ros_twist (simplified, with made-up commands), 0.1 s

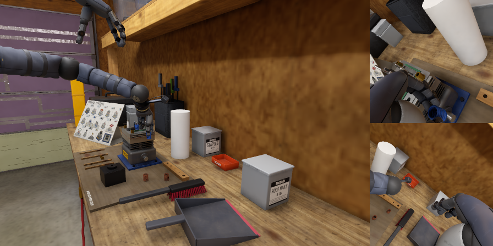R 435 73 573, 0 0 -100, 100 0 0, 96, tips 15 -12 123, 21 106 124, 4 106 125, -13 107 122, -28 104 102. L 663 276 204, 0 0 -100, -51 -86 0, 15, tips 15 -31 124, 24 -61 125, 6 -62 125, -10 -41 57, -22 -41 52. Base. Camera 290 -642 482, 52 82 -23, 85 -53 1

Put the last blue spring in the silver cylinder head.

right_twist: {linear: {x: 0.000, y: 0.000, z: 0.000}, angular: {x: 0.00, y: 0.00, z: 0.00}}
right_gripper: {position: 0.096}
right_thumb: {thumb_x: 0.000, thumb_y: 0.000, thumb_z: 0.000}
right_index: {index_x: 0.000, index_y: 0.000, index_z: 0.000}
right_middle: {middle_x: 0.000, middle_y: 0.000, middle_z: 0.000}
right_ring: {ring_x: 0.000, ring_y: 0.000, ring_z: 0.000}
right_little: {little_x: 0.000, little_y: 0.000, little_z: 0.000}
left_twist: {linear: {x: -0.018, y: 0.153, z: 0.170}, angular: {x: 0.00, y: 0.00, z: 0.00}}
left_gripper: {position: 0.001}
left_thumb: {thumb_x: 0.000, thumb_y: 0.000, thumb_z: 0.000}
left_index: {index_x: 0.000, index_y: 0.000, index_z: 0.000}
left_middle: {middle_x: 0.000, middle_y: 0.000, middle_z: 0.000}
left_ring: {ring_x: 0.000, ring_y: 0.000, ring_z: 0.000}
left_little: {little_x: 0.000, little_y: 0.000, little_z: 0.000}
cmd_vel: {linear: {x: 0.000, y: 0.000}, angular: {z: 0.00}}
